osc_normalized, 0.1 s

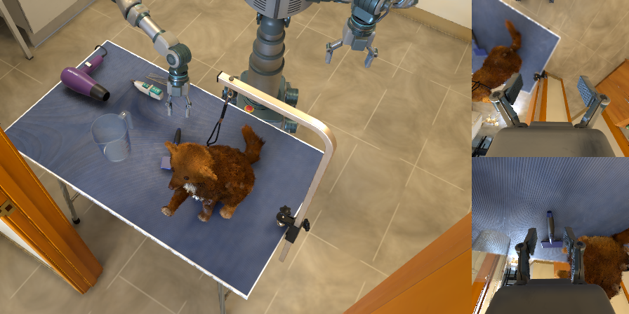R 491 -310 94, 34 0 -94, -2 100 0, 50. L 548 190 480, 0 0 -100, 0 100 0, 96. Base. Camera 1411 -72 1334, -52 -1 -85, -10 99 5

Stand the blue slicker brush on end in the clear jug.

[0.037, -0.001, -0.074, 0.000, 0.000, 0.000, -0.04, 0.000, 0.000, 0.000, 0.000, 0.000, 0.000, -1.00, 0.000, 0.000, 0.000]
